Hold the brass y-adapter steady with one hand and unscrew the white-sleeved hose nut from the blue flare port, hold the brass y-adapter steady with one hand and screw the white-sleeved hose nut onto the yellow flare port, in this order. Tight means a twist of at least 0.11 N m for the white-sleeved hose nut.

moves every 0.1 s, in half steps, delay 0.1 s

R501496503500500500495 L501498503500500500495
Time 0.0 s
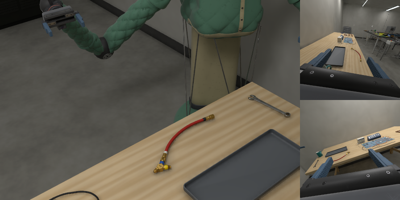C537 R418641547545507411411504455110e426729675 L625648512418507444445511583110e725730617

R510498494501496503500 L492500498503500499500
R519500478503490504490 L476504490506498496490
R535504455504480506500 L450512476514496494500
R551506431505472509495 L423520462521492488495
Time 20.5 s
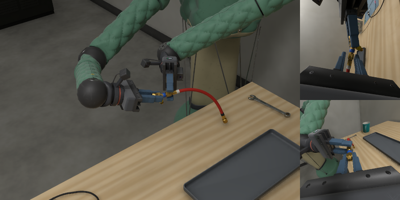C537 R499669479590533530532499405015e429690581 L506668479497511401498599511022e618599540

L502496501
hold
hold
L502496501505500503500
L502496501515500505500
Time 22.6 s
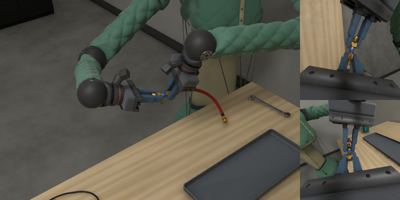C537 R499669479590532530532499405016e429690582 L505671482458587523470462588015e638639533

L502492510572498526500
L503492508570498525500
R501496503 L503492508572498526500
L503490508570498525500
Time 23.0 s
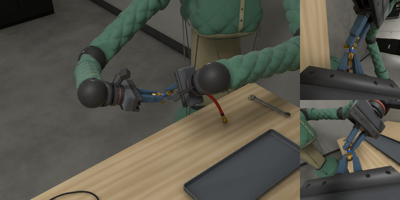C537 R499669479590532530532499405016e429690582 L505670483446562557478424561015e630655535

L503492508562500523500
L502492505549500519500
L502494505532500511500
L502494505513500504500
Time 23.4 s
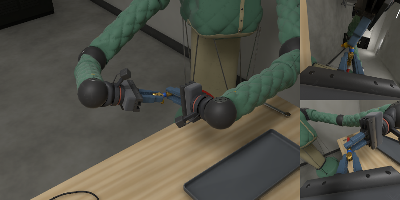C537 R499670479590533530532499405015e429690582 L505669484438520576492402519015e622669539

hold
L505496504
hold
hold
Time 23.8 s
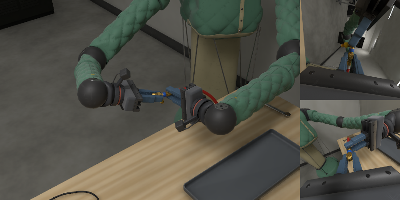C537 R499669479590532530533499405015e429690581 L505668484437510577495401509015e621671540

hold
L503498504500500500512
hold
hold
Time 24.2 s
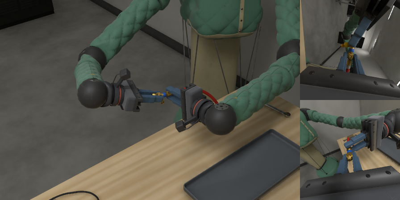C537 R499670479590532530533499405015e429690581 L505668484437510577495401509027e621671540

hold
L502496505490502497500
L501498503473502491500
L501500503452500484500
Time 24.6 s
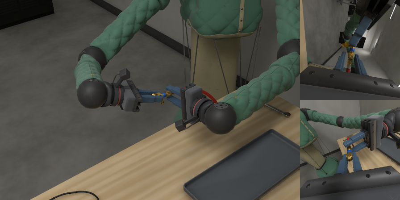C537 R499670479590532530532499405015e429690581 L505669484438514577494401513027e622670539

L502502501432500476500
L503502499419502470500
L502500496413502469500
L502502496415502470500
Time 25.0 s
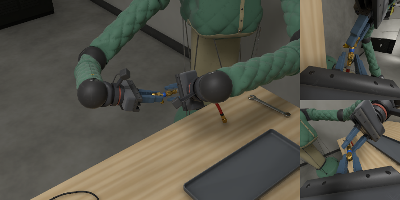C537 R499669479590532530532499405015e429690581 L505670484445559559479422559027e629656535

L504500495415502470500
L505500494414502467500
R501496503 L505498494416500468500
L505496494415500470500
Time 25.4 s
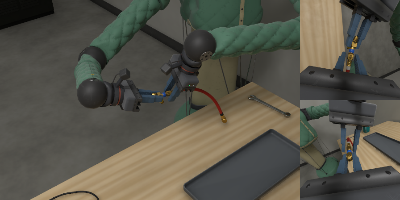C537 R499669479590532530532499405015e429690581 L505671482462592512469475592027e638637533

L504494495413502469500
L504494495415502470500
L504492495415502470500
L504492495416502468500
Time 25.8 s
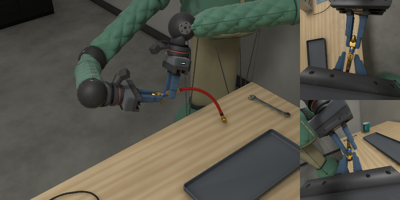C537 R499669479590532530533499405015e429690582 L506671480480587455471539587027e640616534

L504490497416502468500
L504490497415500470500
L504490497415500470500
L503490499423502471500
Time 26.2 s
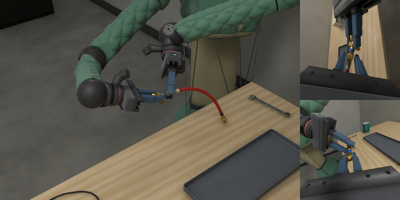C537 R499669479590532530533499405015e429690581 L506670479494547412486587548027e631601538

L501490503438502477500
L503492504460500487500
R504494502 L504494502480498495500
L504496502496498498473
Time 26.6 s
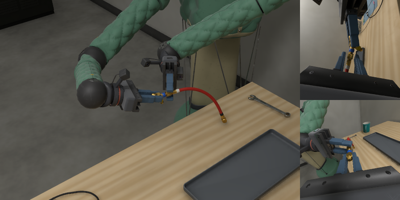C537 R499670479590532530533499405015e430690581 L506668479497511401498599511027e618597541

hold
L503498504500500500500
hold
R501496503
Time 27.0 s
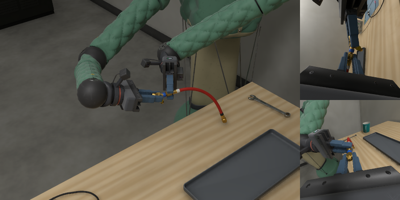C537 R499669479590532530532499405015e430690581 L506668479497510401499599510015e617597541

L502496501
L502498501505500503500
L502498501517500506500
L503500504534498512500
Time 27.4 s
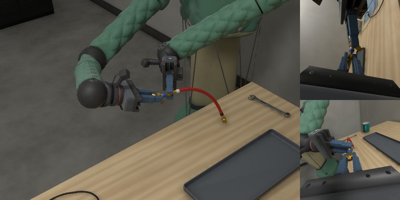C537 R499670479590532530532499405015e430690581 L506669479497512401498599512015e617597541

L503502504551498518500
L503502504562498523500
L502502505569500527500
L499502506571498528500
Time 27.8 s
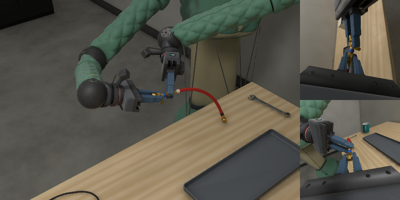C537 R499669479590531530532499405016e430691581 L506670479494549413486586549015e627600538

L499502506569498527500e536554486
L498502508569498527500
L498500508572498526500
L500500509570500525500
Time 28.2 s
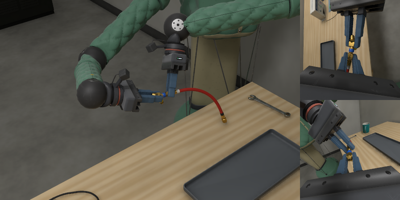C537 R499669479590532530532499405015e429691582 L506671480483584448473547584015e638609535

L500498509569500527500
L499498511569498527500
L499496511572498526500
L499496511570498525500
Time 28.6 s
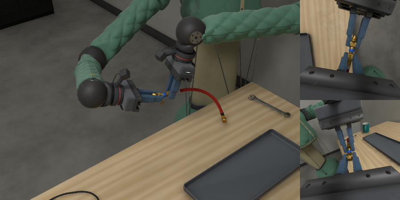C537 R499669479590532530532499405015e429691582 L506671482467594494468495595015e641624533

L500494509570498525500
L502494510570498525500
L502492510570498525500
L502492510570498525500
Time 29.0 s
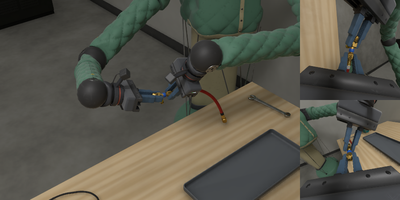C537 R499669479590532530532499405016e429690581 L505670483452579539473444578015e637641533

L500492509570498525500
L503490508572498526500
L503490508572498526500
L504492506560500523500
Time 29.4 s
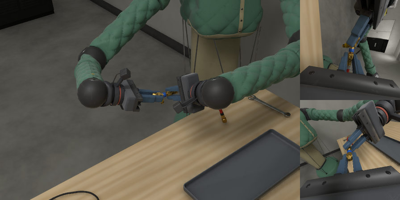C537 R499669479590533530532499405016e429690581 L505669484441540570485409539015e628658536

L502492505547500518500
L504492506531500510500
L504494506515500505500
hold
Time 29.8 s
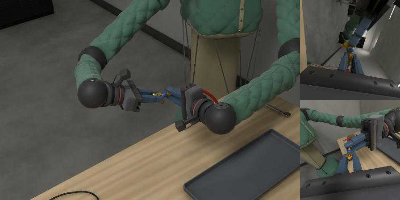C537 R499670479590533530532499405015e429690581 L505669484438512577495401511015e622669539

L503496504
hold
hold
L505496504498500499512
L505496504
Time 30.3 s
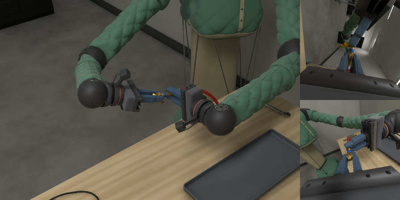C537 R499670479590532530532499405015e429691582 L505668484438509578495400508015e622670539

hold
hold
hold
hold
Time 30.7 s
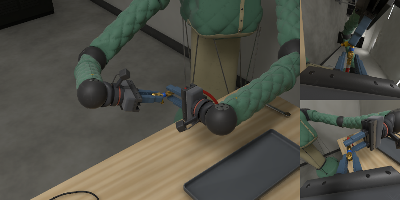C537 R499670479590532530532499405015e429690581 L506668484437510577495400509027e622670539

L501498503490500497500
L501498503473500491500
L501498503452502484500
L501500503430502475500
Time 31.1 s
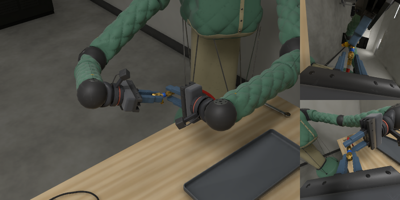C537 R499670479590532530532499405015e429690581 L505669484438522576491403521027e623667538

L503502499419502470500
L504502495413502469500
L504504495414502467500
L503502495413500469500
